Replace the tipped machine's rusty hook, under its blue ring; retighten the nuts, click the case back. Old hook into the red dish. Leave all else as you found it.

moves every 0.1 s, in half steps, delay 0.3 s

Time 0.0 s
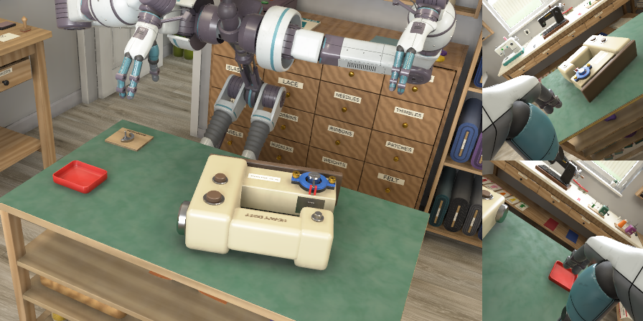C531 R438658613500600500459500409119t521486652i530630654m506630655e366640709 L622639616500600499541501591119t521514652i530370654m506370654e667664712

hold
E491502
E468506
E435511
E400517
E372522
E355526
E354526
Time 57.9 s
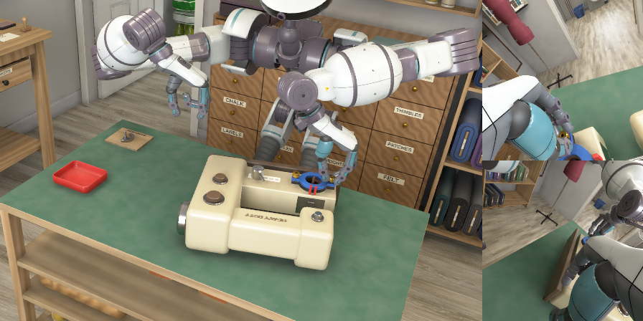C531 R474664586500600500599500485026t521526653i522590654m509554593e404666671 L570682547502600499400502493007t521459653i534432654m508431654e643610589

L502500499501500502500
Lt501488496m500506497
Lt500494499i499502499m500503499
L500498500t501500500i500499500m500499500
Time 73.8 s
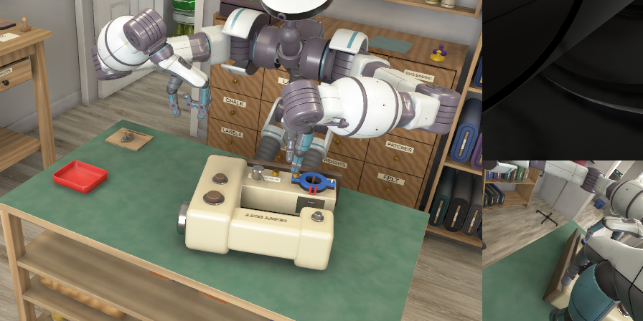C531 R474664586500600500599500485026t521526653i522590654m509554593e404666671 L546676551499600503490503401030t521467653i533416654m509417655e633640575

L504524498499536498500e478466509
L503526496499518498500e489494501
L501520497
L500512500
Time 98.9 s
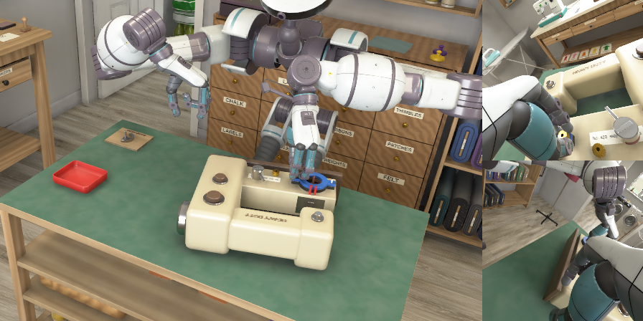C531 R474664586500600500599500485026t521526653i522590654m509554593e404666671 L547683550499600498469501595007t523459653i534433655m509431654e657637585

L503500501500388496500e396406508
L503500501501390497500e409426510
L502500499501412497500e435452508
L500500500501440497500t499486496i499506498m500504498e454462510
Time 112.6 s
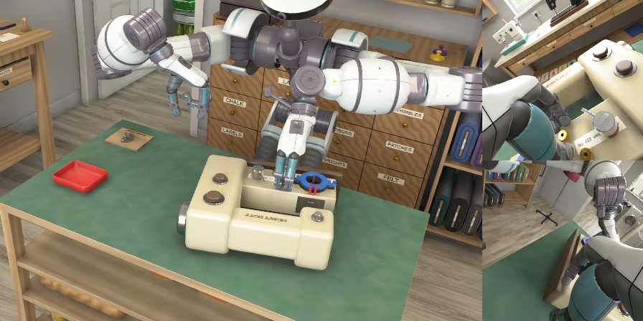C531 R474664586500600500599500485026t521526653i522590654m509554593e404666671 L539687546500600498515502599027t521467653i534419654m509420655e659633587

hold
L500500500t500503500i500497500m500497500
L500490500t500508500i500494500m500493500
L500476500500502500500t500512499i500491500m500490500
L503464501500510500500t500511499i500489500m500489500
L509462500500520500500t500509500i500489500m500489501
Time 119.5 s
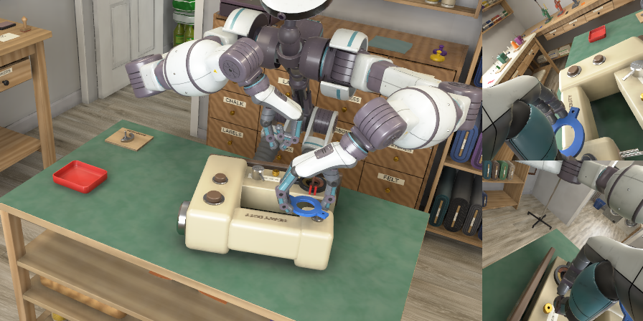C531 R537669558500600501599500485000t522543652i524573654m508554592e442660632 L547675504498600501599502510065t522488653i534403655m509403655e651643581

R548524480
R522520491 L500498500
R507512496
hold
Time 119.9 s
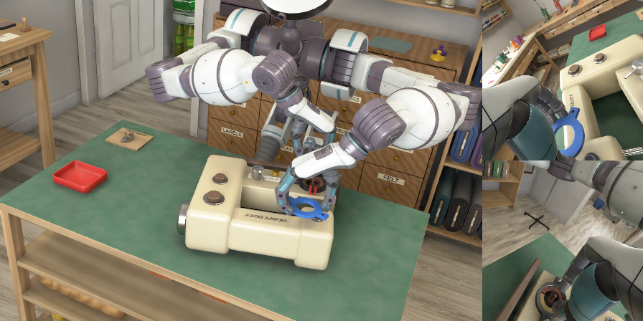C531 R556673550500600501599501485008t521538653i523578655m508555593e457659624 L547675503498600500599502510065t521488653i534403655m509403655e650643581

R500500500
hold
hold
R500500500 Lt501488500
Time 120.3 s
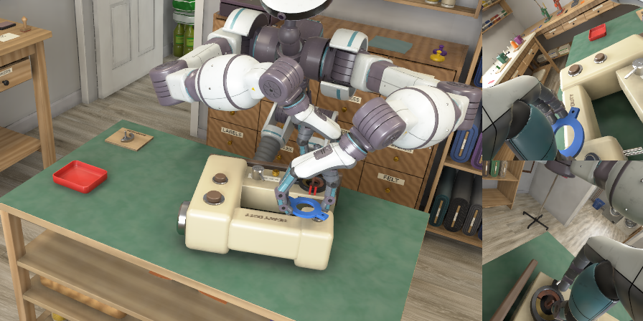C531 R559675548500600500599500485008t521538653i523578655m508555593e459660623 L547675503499600500599501510065t520488653i534403655m509403655e650643581

hold
hold
R500514500
R501528502
R500540500 L500498500
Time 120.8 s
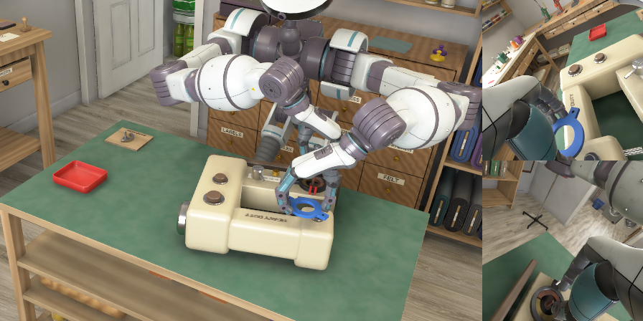C531 R559675548500600500599500485008t521538653i523578655m508555593e459660623 L547675503498600500599502510065t521488653i534403655m509403655e650643581

R502538499
R500530500
R501518502
R500508500
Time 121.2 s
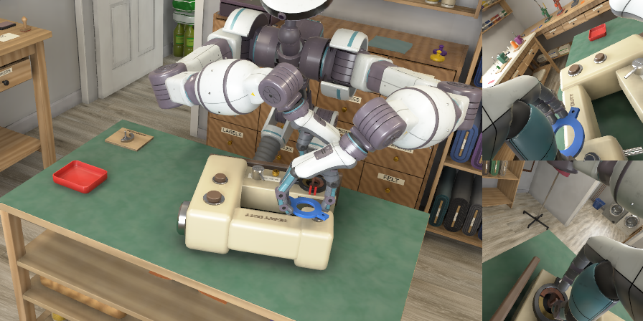C531 R559680548500600500599500485008t521538653i523578655m508555593e458663623 L547675503498600500599502511065t521488653i534403655m509403655e650643581

R500504500
hold
hold
hold
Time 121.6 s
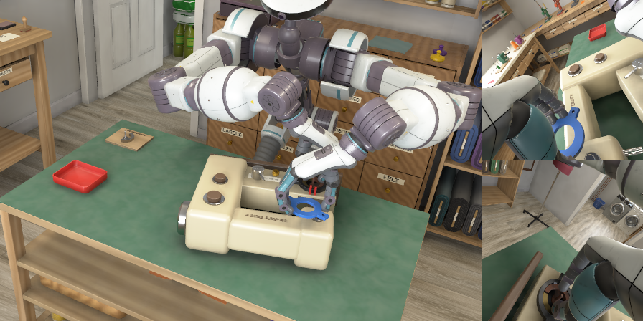C531 R559684548500600500599500485008t521538653i523578655m508555593e458666624 L547675503498600500599502511065t521488653i534403655m509403655e650643581

Rt500503500i500497500
Rt500505500i500495500
Ri501495500
Rt500504500i501495500
Rt500504500i501495500
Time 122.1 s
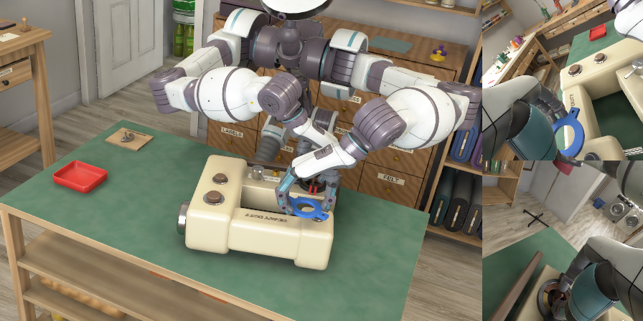C531 R559685548500600500599500485006t521539653i524576655m508555593e458667624 L547675503498600500599502511065t521488653i534403655m509403655e650643581

Rt500504500i500495500
Rt500504500i500495500
Rt500499500i500499500
Rt500503499i501496498m500500499
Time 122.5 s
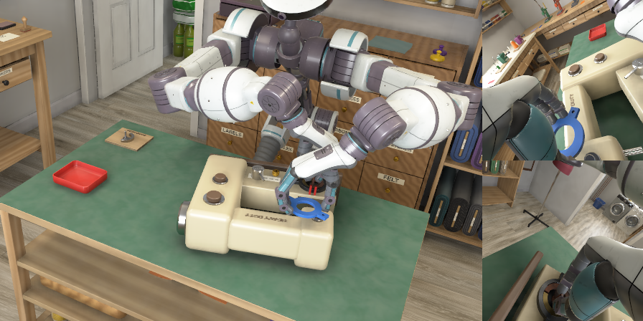C531 R559685548500600500599500485000t522545653i525570655m508555593e458667624 L547675503498600500599502511065t521488653i534403655m509403655e650643581

Rt500507498i501493497m500500496
Rt501510497i501491497
Rm500500496 Lt502488499
Rm500500496
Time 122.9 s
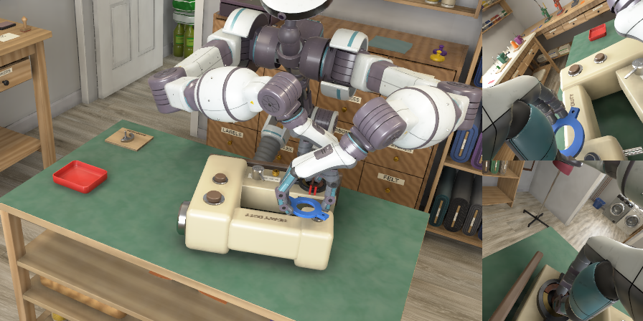C531 R559685548500600500599500485000t521545653i525568655m508555592e458666624 L547675503498600500599502511065t521488653i534403655m509403655e650643581

Rm500500496
Rm500500496
Rm500500496
hold
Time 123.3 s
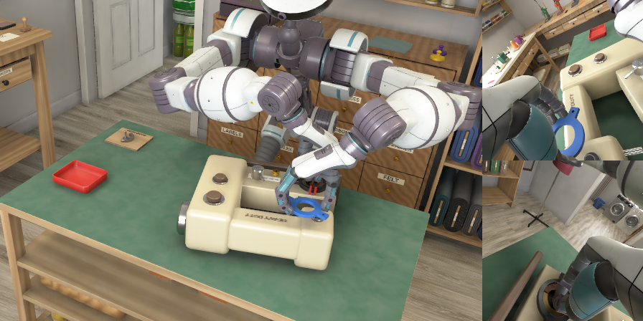C531 R559685548500600500599500485000t521547653i525568655m508555587e458667624 L547675503498600500599502511065t522488653i534403655m509403655e650643581

R500496500m500500496
R500480500
R498462501
R488448504m500501498e495466503
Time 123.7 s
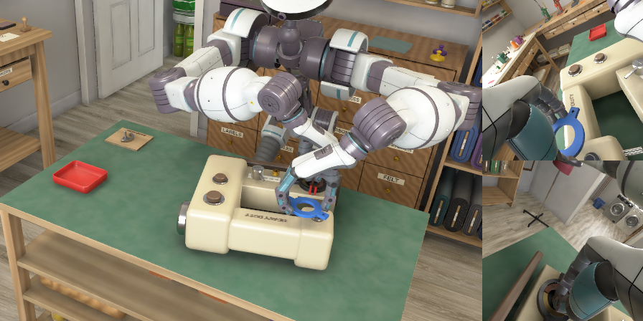C531 R559685548500600500599500485000t521547653i525568655m508555582e458667624 L547675503498600500599502510065t522488653i534403655m509403655e650643581

R472444507
R440450515500502500500
R412464520
R390480522500504500500e422500541 Lt499488500
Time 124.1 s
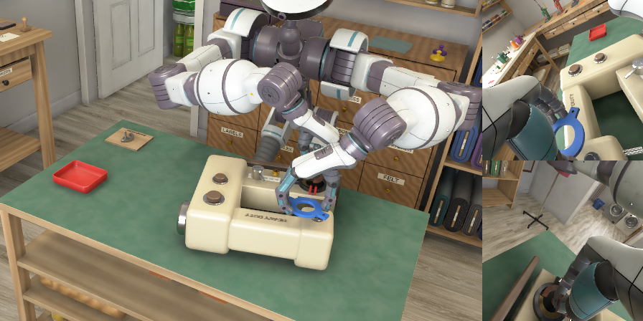C531 R558677548500600500599500485000t521547653i525568655m509555579e458663623 L547675503498600500599502511065t522488653i534403655m509403655e650643581

R383490525e417504549
R381498526503504501500e419508552
R381498526e427512550
R383500525503504501500e429512554
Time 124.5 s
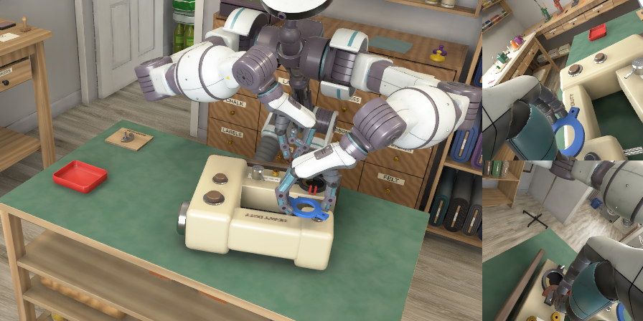C531 R540671552500600499598500483000t521547653i525568655m508556579e447660629 L547675503498600500599502510065t522488653i534403655m509403655e650642581

R383500525e433510554
R382500524500504500500e435510557
R379500523e439508557
R380500520501504502500e447506554
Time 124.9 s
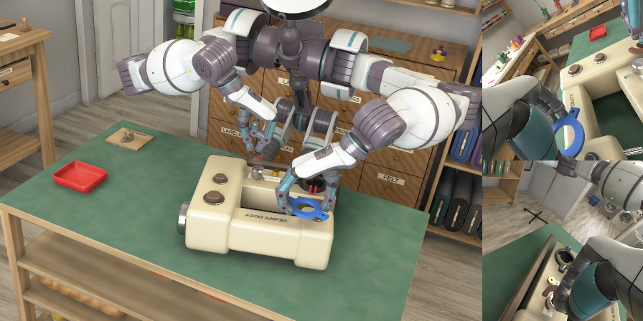C531 R516670558500600500598500480000t521547653i525568655m508556579e432663640 L547675503498600500599502511065t521488654i534403655m509403655e650643581

R381500517e454504550
R382500515503504501500e457502548
R379500514e460500549
R379500514500504500500
